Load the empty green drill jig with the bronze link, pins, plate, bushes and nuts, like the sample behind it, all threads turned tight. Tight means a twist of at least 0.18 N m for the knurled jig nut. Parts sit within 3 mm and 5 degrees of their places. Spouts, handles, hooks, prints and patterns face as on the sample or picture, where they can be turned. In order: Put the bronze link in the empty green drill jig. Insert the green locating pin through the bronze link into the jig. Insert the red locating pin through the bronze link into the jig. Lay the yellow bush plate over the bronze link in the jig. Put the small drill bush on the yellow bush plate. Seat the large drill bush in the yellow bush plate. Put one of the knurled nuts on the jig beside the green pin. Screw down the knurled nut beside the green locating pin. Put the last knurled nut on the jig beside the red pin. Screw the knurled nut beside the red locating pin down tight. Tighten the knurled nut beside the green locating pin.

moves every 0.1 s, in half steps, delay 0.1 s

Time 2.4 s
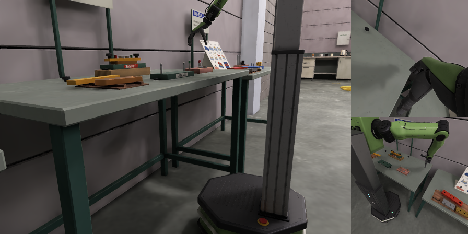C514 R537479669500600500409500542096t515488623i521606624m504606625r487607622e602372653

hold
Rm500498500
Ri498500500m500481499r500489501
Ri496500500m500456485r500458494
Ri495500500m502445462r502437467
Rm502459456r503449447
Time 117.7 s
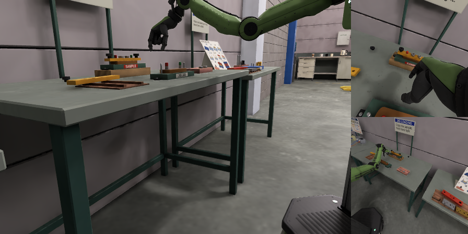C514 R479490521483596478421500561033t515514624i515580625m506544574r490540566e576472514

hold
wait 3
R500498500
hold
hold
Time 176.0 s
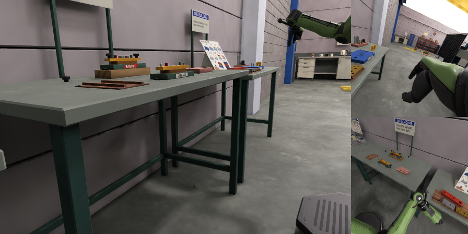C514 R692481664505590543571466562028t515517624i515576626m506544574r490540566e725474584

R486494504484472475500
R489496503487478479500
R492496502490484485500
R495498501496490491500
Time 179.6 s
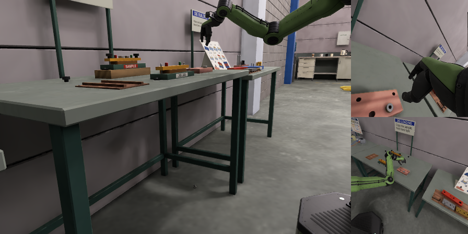C514 R540480593487593535467463587027t515518624i515576626m506544574r490540566e622474565

hold
hold
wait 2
R500506500498504498500
R500516502494508499500
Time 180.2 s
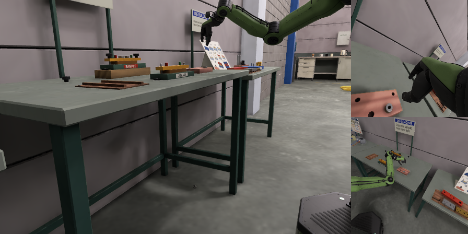C514 R540480593487593535468463587027t515518624i515576626m506544574r490540566e622474565

R501530504487514498500
R499542506481520496500
R500554508474526495500
R500562508473530495500
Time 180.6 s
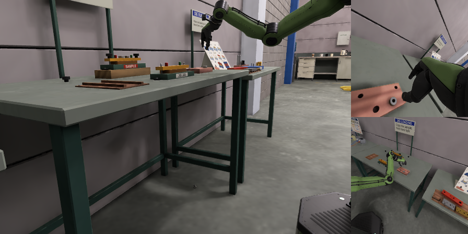C514 R540489594494597522480477595027t515518624i515576626m506544574r490540566e617476561

R502564508473532495500
R502564510474532495500
R502568508479528496500
R501568504485522499500
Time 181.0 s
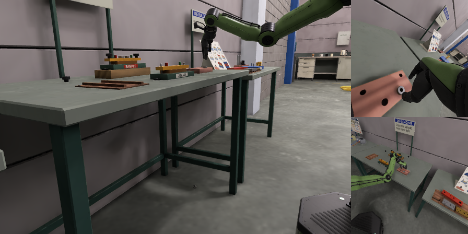C514 R540504595500600503502497600027t515518624i515576626m506544574r490540566e611476555

R500552502494512499500
R502532502
R502514500500500500500
Ri500499500
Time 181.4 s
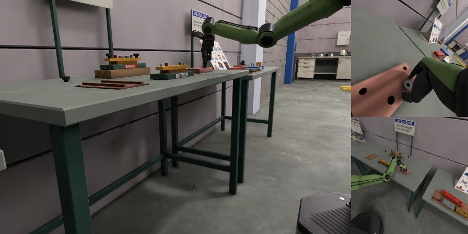C514 R541511596500600500508500600027t515518624i515576626m506544574r490540566e610477553

hold
hold
Ri500498499
R500504500
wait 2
R498506500t501506500i501495500m500500499r500500499
Rt501510499i501491499m500500497r500500497
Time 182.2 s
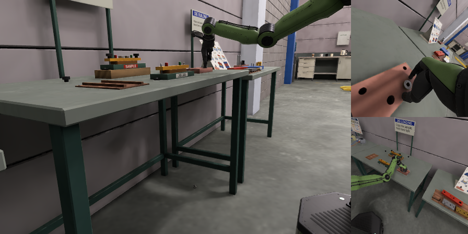C514 R541512596500600500508500600027t515518624i515575625m506544574r490540566e610477553

R498508500t501512499i501489499
Rt501508499i501492499m500500497r500500497
Rt501504499i500499500m500500497r500500497
Rt501495500i499509501m500500502r500500503
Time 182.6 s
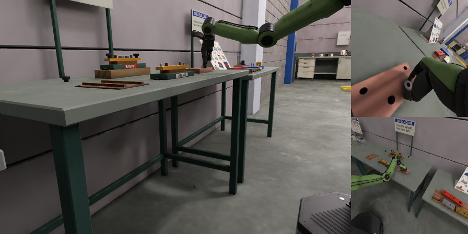C514 R540512595500600500508500600017t514523624i516567624m507544571r490540563e610477553

Rt502494501i499511502m500499503
Rt502493501i499513501
Rt501494501i498512501m500500502
Ri499511501
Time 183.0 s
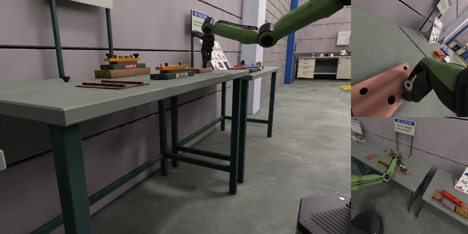C514 R540512596500600500508500600023t515519624i516571625m507543573r490540566e610477553

Ri499508501
R502510502
R503512504t500499500
R501512506500502498500i500504500
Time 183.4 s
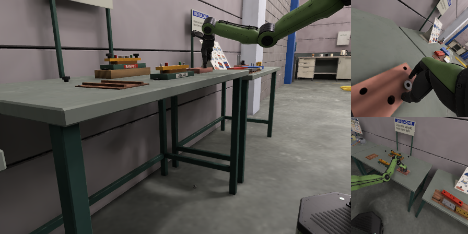C514 R540512596499600500508500600029t516516625i515578625m507543574r490540566e610477553

R501512504t499500500
Rt499501500i499503500
Rt499502500
Rt499503500
Ri499502501
Rt499504500
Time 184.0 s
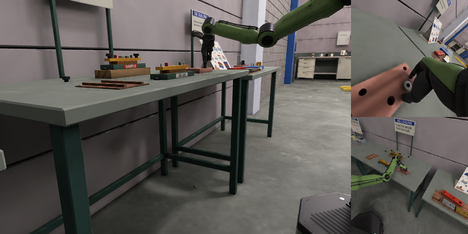C514 R540512596499600500508500600030t515515625i515578625m507543574r490540566e610477553

Rt499504500i500501501
Rt499503500
R502516502i500501500
R500518502
Ri499500500
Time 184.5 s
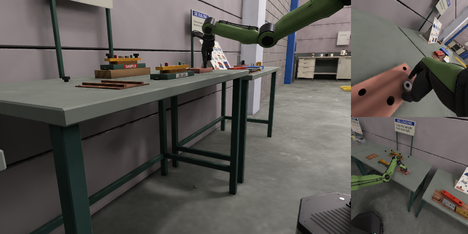C514 R541511596499600501508499600027t515518625i515577626m507543574r490540566e610477553

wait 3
R502518500t500502499i500499499
hold
Rt500502499
Ri500498500
